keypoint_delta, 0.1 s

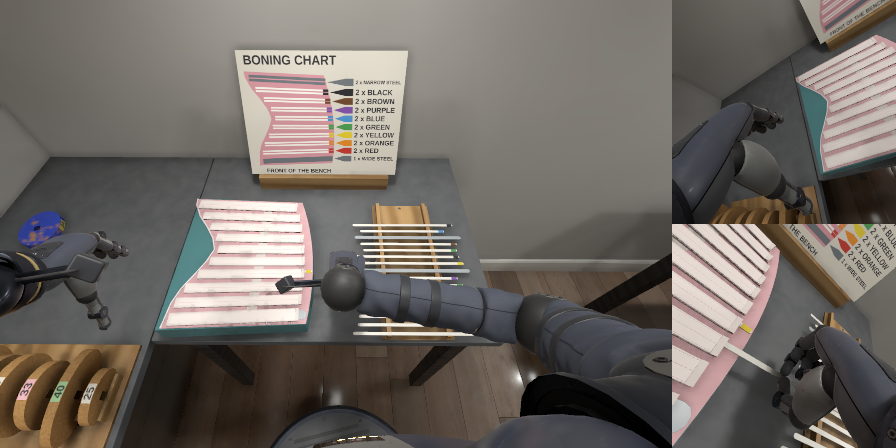R 9 662 322, 5 100 -1, 3 1 100, 0, tips 17 37 106, 19 53 108, 6 44 70, -10 41 62, -21 40 56. L -338 435 210, 0 100 0, 22 0 -98, 96, tips 15 12 123, 21 -106 124, 4 -106 125, -13 -107 122, -28 -104 102. Base. Head -13 53. Camera 1468, 0 80 60, 100 0 0

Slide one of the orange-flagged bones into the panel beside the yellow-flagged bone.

R472500499500500496500500505t500501499i500499499m500500500r500500500l500500500 L500500500 B500500500 E501500
